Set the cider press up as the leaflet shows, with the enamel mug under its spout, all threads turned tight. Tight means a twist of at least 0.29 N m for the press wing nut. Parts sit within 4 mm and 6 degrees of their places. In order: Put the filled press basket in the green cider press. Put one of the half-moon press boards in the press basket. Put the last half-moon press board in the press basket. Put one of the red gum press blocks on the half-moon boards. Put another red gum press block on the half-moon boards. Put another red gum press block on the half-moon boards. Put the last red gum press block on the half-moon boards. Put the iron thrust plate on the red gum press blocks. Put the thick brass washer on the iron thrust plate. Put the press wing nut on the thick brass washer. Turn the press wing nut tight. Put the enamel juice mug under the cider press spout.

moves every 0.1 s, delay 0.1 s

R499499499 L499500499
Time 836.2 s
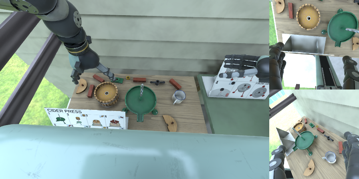C562 R598594322426552542562529573126t500425645i523574647m500574647r477574647e643573219 L462596312500600500600499495126t500576645i523426647m500426647r477426647e391506293

R499496499 L499497499
R499490499e500490501 L499490499e500491500
R498482498e500482501 L499482498e500483500
R498475498e500477501 L499476498e500478500
R499473498e501477502 L498474498e500478499
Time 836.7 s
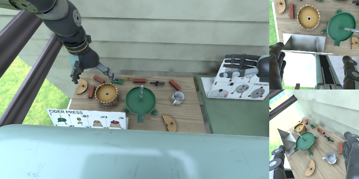C562 R598594322426552542562529573126t500425645i523574647m500574647r477574647e643574219 L462595312500600500600500495126t500576645i523426647m500426647r477426647e391506293

R499475499e501477502 L498476499e500479500
R499479499e501478501 L499479500e501480501
R499480500e500479501 L499481500e501480501
R499482499e500480500 L499483499e501481502
R498487498e500482499 L499488498e501484503
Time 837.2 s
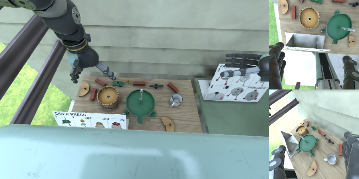C562 R598593322426552542562529573126t500425645i523574647m500574647r477574647e643574219 L462594312500600500600500495126t500576645i523426647m500426647r477426647e391506293

hold
R499499499
hold
R499498499
hold
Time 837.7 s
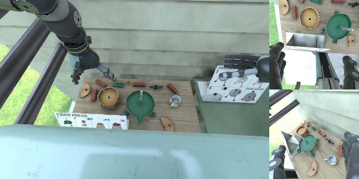C562 R598594322426552542562529573126t500425645i523574647m500574647r477574647e643573219 L462596312500600500600500495126t500576645i523426647m500426647r477426647e392506293

R498501498501499499500t500502500i500498500m500498500r500498500 L499500500500499500500t500497500i500503500m500503500r500503500
R498507498505497497500t500506500i500494500m500494500r500494500 L501503503500495501500t500494500i500506500m500506500r500506500e506497504
R498516498508494495500t500509500i500491500m500491500r500491500 L503507507500491502500t500491500i500509500m500509500r500509500e512493507
R498525497512492493500t500510500i500490500m500490500r500490500 L505510511501487502500t500490500i500510500m500510500r500510500e518493510
R499532497515490492500t500510499i500490499m500490499r500490499 L507513514501484503500t500490500i500510500m500510500r500510500e521498515
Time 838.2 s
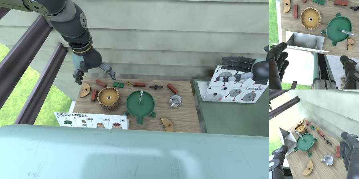C562 R598600322426552542558519579116t500432646i523566647m500566647r477566647e643574218 L463598315499600499600501504116t500568645i523434647m500434647r477434647e395504295

R498539496516489491500t500508499i500490499m500490499r500490499 L508516516501484504500t500492500i500510500m500510500r500510500e524503519
R497540498514491492500t500506500i500489500m500489500r500489500 L509516517502485503500t500494500i500511500m500511500r500511500e524505519
R494541499511493493500t500506500i500489500m500489500r500489500 L508516517503485503500t500494500i500511500m500511500r500511500
R489538503508495495500t500507500i500489500m500489500r500489500 L508516516503486503500t500493500i500511500m500511500r500511500
R481531512t500508500i500489500m500489500r500489500 L508516516503486503500t500492500i500511500m500511500r500511500
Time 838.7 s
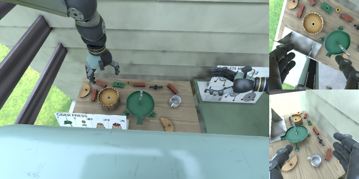C562 R596622321426552542544491589089t500442645i523549647m500549647r477549647e641576215 L468607324492600501594507534089t500558646i523450647m500450647r477450647e407505304

R475525520501501499500t500509500i500489500m500489500r500489500 L508516517504485503500t500492499i500511500m500511500r500511500
R472518524498505498500t500509500i500488500m500488500r500488500 L508516518505486503500t500491499i500512500m500512500r500512500
R471514524497509497500t500510500i500495500m500495500r500495500 L508517517505486503500t500490500i500505500m500505500r500505500
R473509521496512497500t500510499i500495500m500495500r500495500 L508516516505486502500t500490500i500505500m500505500r500505500
R475508519495514497500t500510499i500496500m500496500r500496500 L508516515506486501500t500490500i500504500m500504500r500504500
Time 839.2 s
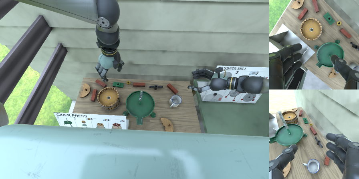C562 R583634333431555546549490586063t500454645i523535647m500535647r477535647e643576224 L473617334485599504581509558064t500546645i523464647m500464647r477464647e419511312

R477508517495515496500t500510500 L508516516507486501500t500490500
R479508516495514496500t500502500i500498500m500498500r500498500 L509516517507486500500t500498500
R479508516494514496500t500508499i500495499m500495499r500495499 L509517517508486500500t500492499i500506499m500506499r500506499
R479508517494514496500t500502500i500499500m500499500r500499500 L508517517508489500500t500498500i500501500m500501500r500501500
R478508516495514496500t500502500 L508516517507495500500t500498500
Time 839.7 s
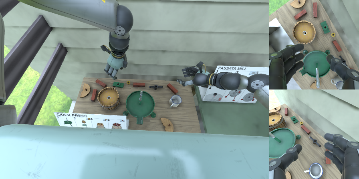C562 R571640343448565555570494572048t500464645i523530646m500530646r477530646e639587233 L479626344482598512562502578048t500536645i523470647m500470647r477470647e429518318

R478508516495514497500t500501500i500502500m500502500r500502500 L508516516505502500500t500498500i500498500m500498500r500498500
R478508516494514497500 L508516515504510501500
R479508516494514497500i500501500m500501500r500501500 L508516516503516502500
R479508517494514498500 L508516517503518502500t500499500
R479509517494514498500 L508517516503518502500
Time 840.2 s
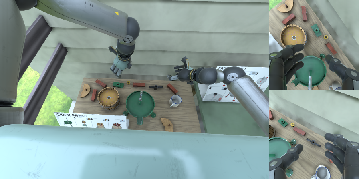C562 R561645353467574559585497552048t500466645i523532646m500532646r477532646e628602247 L484635354482596522573497569048t500534645i523469647m500469647r477469647e437524321

R479508517494513498500 L507517516503518502500e507514504
R479507517494513498500e460523534 L508516516503518502500e502519505
R479508516494513498500e440537527 L507515516504517501500e498522505
R479509515493514499500e426541521 L507516516504517501500e498521504
R479510515493514500500e427531519 L507516516504517501500e501517503
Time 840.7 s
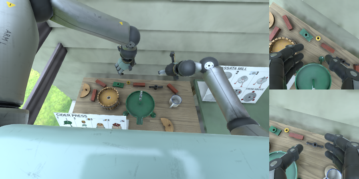C562 R550650362484581556596499529048t500466645i523532646m500532646r477532646e607615264 L489644363488594533591497541047t500533645i523468647m500469647r477469647e440532323

R479510515493514499500e437517519 L508516516504518502500e503514502
R480510515493514499500e449507519 L508516515503518502500e500518502
R481508515494513499500e461500518 L508516516503517501500e496520502
R483508513494512499500e472498515 L507515515503516501500e497518502
R486506511496510499500e482496512 L506512512503514501500e497516501
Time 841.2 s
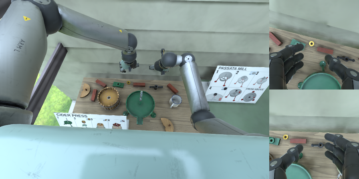C562 R540655371497588548600500505048t500466645i523532646m500532646r477532646e576624273 L494654373497591541600499509047t500533645i523468647m500468647r477469647e440541324

R490504507497507500500e490496509 L506509509503511501500e497515501
R494501504498505500500e495496507 L504505505502507500500e497511500
Re500497505 L501502501e498506500
hold
hold
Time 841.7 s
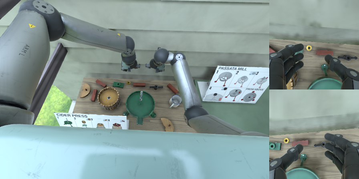C562 R536657375502590543600500495048t500466645i523532646m500532646r477532646e569623277 L496658377502590544600500495047t500533645i523468647m500468647r477469647e439547324

R500500499 L500499499
hold
hold
L499499498
hold
hold
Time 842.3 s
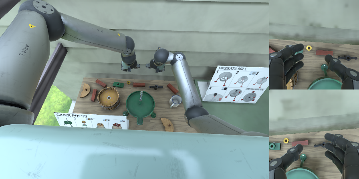C562 R536658375502590544600500495048t500466645i523532646m500532646r477532646e570623277 L496658377503590544600500495047t500533645i523468647m500468647r477469647e438547324

hold
B500500505
B500500517
B500500532
B500500546
L498499499 B500500557
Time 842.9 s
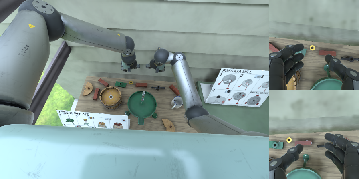C562 R536658375502590544600500495048t500466645i523532646m500532646r477532646e569623277 L496658377502590544600500495047t500533645i523468647m500468647r477469647e438547324

B500500564
R499498498 B500500570
B500500573
B500500570
B500500562
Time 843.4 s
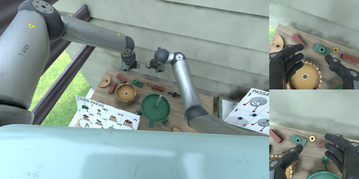C562 R536658375502590544600500495048t500466645i523532646m500532646r477532646e569623277 L496658377502590544600500495047t500533645i523468647m500468647r477469647e438547324

B500500554
B500500543
B500500528
B500500513
B494498503
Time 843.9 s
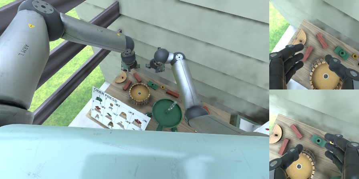C562 R537657375503590544600500495048t500466645i523532646m500532646r477532646e570623277 L497658377503590544600499495047t500533645i523468647m500468647r477469647e439547324

B483494500
B469490500
B458486499
B450483499
B445481500
